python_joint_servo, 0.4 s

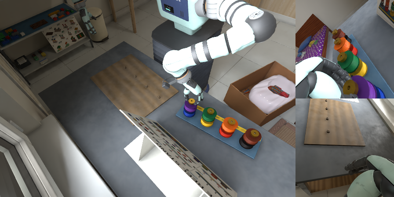R joints 40 94 -24 105 144 -94 12, 423 -367 901, -45 -3 -89, 64 69 -34, 81, tips 13 -10 103, 18 89 104, 3 90 105. L joints 106 81 -108 115 -137 121 -57, 441 380 848, 0 0 -100, 35 -94 0, 20, tips 13 -23 104, 20 -56 106, 6 -54 105. Torso joints 160. Base. Camera 873 617 1500, -38 -47 -80, -72 70 -7
right.servo_j([0.695, 1.645, -0.422, 1.830, 2.507, -1.635, 0.207])
right.gripper.move(0.081)
right.move_thumb(0.013, -0.010, 0.103)
right.move_index(0.018, 0.089, 0.104)
right.move_middle(0.003, 0.090, 0.105)
left.servo_j([1.857, 1.413, -1.879, 2.007, -2.384, 2.114, -1.000])
left.gripper.move(0.020)
left.move_thumb(0.013, -0.023, 0.104)
left.move_index(0.020, -0.056, 0.106)
left.move_middle(0.006, -0.054, 0.105)
torso.move(0.160)
base.move(0.000, 0.000, 0.000)

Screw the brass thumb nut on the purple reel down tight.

right.servo_j([0.697, 1.643, -0.423, 1.828, 2.506, -1.637, 0.208])
left.servo_j([1.899, 1.608, -1.972, 2.285, -2.679, 1.771, -1.395])
left.gripper.move(0.005)
left.move_thumb(0.013, -0.035, 0.101)
left.move_index(0.019, -0.047, 0.103)
left.move_middle(0.005, -0.049, 0.103)
